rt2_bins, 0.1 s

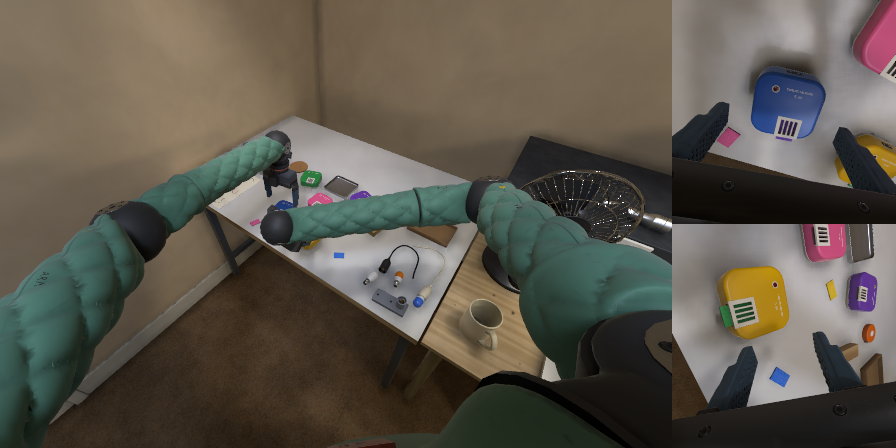R 736 -159 842, 44 -48 -75, 41 -64 65, 56. L 946 -111 829, -6 7 -100, -74 -68 0, 104. Camera 143 -31 1524, 65 -23 -73, -33 -94 0

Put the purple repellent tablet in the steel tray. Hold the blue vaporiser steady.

0 139 135 126 136 111 109 124 128 128 128 128 128 128 14
